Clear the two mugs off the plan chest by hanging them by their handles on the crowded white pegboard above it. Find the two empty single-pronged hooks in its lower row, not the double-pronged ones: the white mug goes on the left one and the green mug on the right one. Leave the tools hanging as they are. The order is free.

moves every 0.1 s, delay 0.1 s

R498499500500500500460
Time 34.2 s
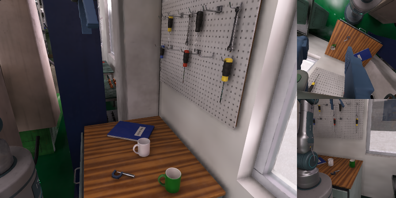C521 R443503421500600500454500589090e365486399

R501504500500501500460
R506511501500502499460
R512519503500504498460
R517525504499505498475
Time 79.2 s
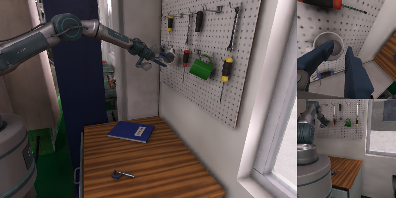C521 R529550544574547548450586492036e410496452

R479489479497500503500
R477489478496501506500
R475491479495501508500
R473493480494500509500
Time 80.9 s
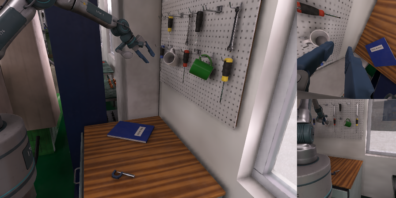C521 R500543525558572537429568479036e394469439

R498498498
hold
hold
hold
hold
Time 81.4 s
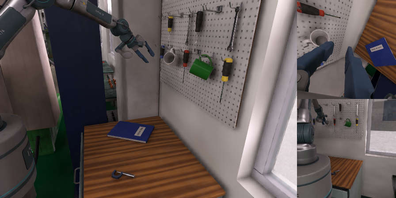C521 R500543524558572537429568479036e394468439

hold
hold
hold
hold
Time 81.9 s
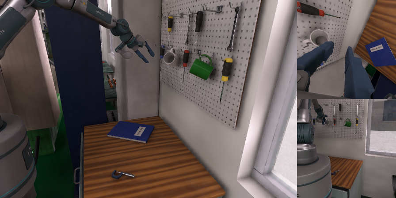C521 R500543524558572537429568479036e394468439

done
